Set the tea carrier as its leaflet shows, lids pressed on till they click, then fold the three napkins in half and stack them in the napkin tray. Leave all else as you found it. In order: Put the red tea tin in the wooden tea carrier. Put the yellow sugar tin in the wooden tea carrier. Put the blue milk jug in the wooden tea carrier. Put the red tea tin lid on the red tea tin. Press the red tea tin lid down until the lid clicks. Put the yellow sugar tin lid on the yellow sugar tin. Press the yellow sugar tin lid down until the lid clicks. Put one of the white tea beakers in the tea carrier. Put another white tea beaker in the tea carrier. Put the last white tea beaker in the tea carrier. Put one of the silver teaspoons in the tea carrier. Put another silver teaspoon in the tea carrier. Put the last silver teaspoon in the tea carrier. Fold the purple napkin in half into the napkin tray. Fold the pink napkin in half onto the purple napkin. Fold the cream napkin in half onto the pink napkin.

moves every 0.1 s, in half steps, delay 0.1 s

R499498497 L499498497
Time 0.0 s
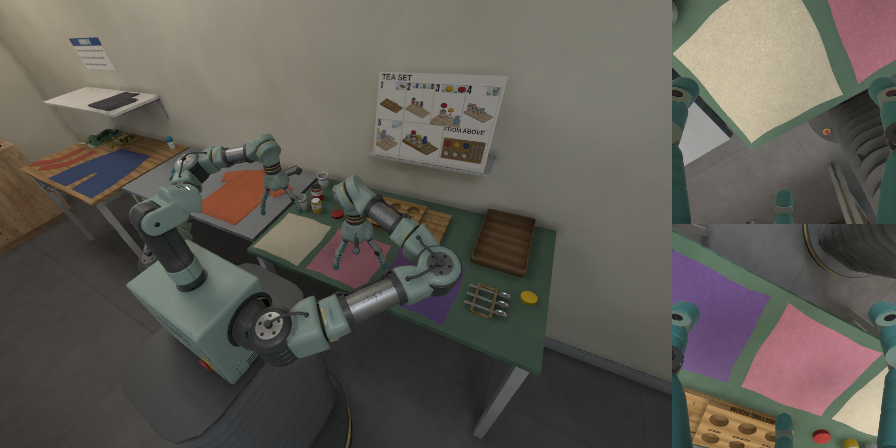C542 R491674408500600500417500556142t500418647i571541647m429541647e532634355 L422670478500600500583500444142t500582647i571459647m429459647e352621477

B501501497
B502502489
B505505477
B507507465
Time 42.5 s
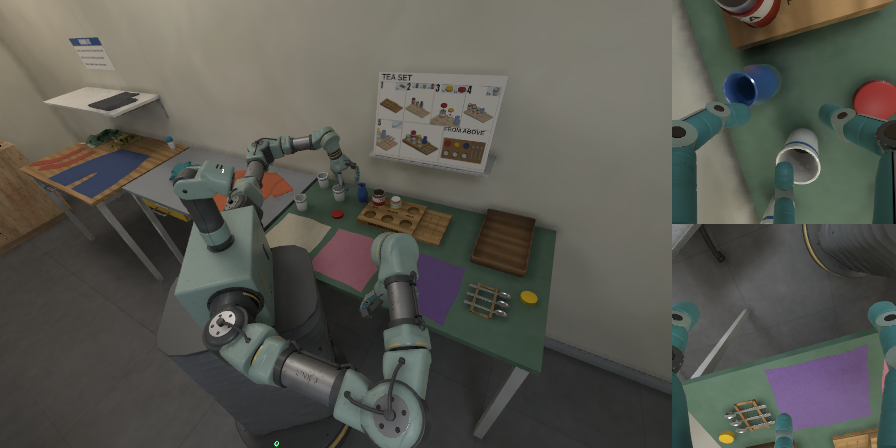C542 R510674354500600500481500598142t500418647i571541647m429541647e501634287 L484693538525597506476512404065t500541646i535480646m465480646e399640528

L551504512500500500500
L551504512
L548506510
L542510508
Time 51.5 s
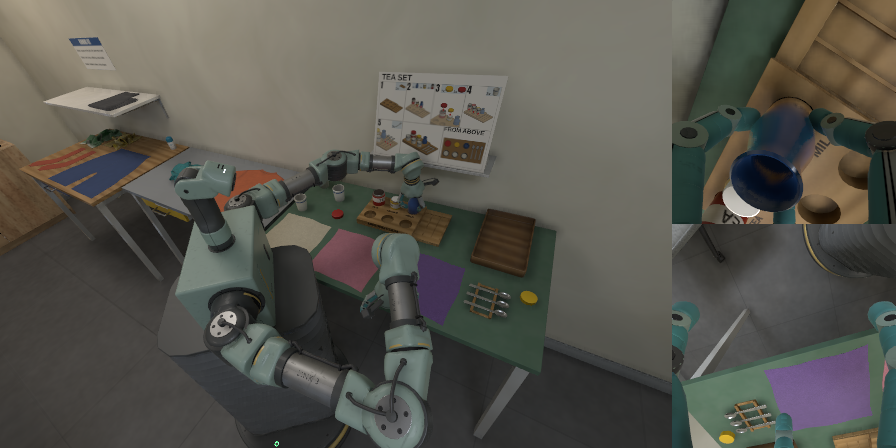C542 R510674354500600500481500598142t500418647i571541647m429541647e501634287 L552707504512597521550512414046t500532646i527485646m474486646e474641491

L496512499
L497512497
L496510499
L496506499
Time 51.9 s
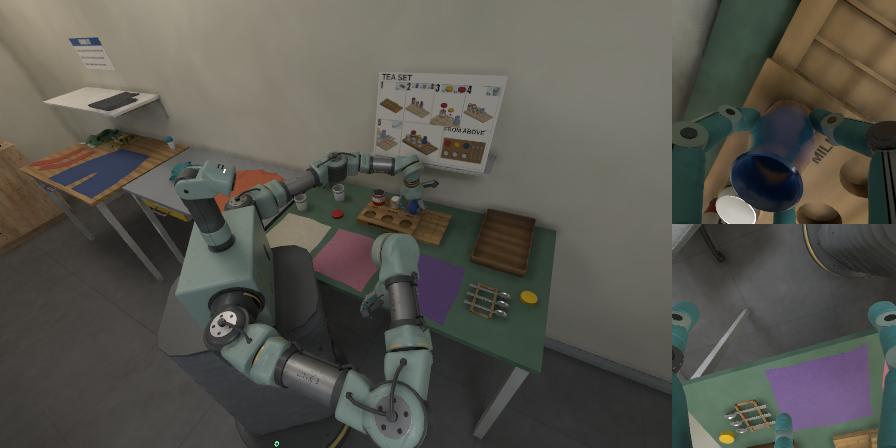C542 R510674354500600500481500598142t500418647i571541647m429541647e501634287 L552710504513597521550512414046t500532646i527485646m474486646e474643491

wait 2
Lt500494498i493505498m506504498
L496498499t500501500i499500500m500500501
Lt500502500i501499500m499499500
Lt500503500i502499500m498499500
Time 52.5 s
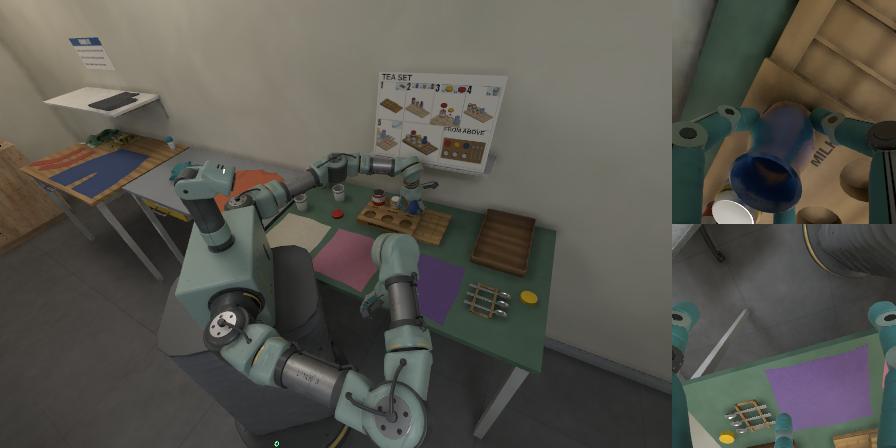C542 R510674354500600500481500598142t500418647i571541647m429541647e501634287 L552711504513597521550512414048t500533646i528484646m473485646e474643491

Lt500503500i503498500m497498500
Lt500505500i505497500m495497500
Lm495497500
Li503498500m495497500
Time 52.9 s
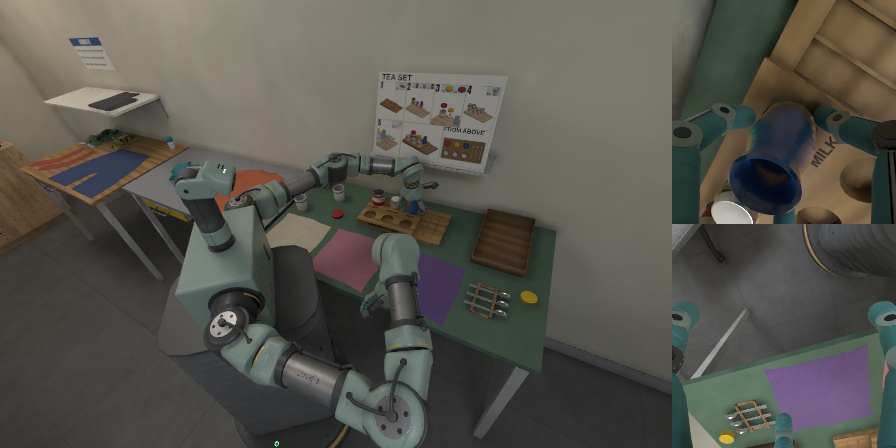C542 R510674354500600500481500598142t500418647i571541647m429541647e501634287 L552711504513597521550512414057t500537646i532482647m469483646e474643491

L496488499m496497501
L496472499503500499500t500501501
L496458499505500498500
L496448499506500496500m501500500
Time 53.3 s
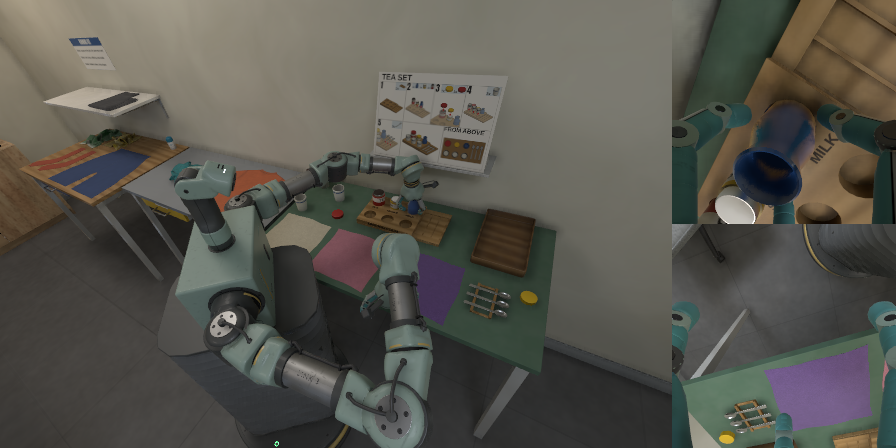C542 R510674354500600500481500598142t500418647i571541647m429541647e501634287 L552709504513597521550512414063t500540647i534481647m465480647e474642491

L496446499506500496500
L496444499506500496500
L492450493505500498500
L487458484505500498500
